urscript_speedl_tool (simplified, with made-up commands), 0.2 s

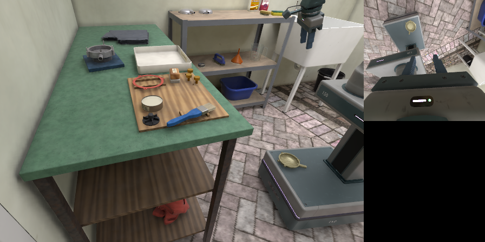R 539 229 881, 33 93 16, -3 -16 99, 45. Base. Camera 1195, 2 60 80, 100 -3 0

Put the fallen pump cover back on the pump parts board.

speedl(in_tool([0.082, 0.023, -0.017, -0.26, 0.26, 0.25]), a=5)
rq_move(150)
set_base([0.000, 0.000, 0.00])
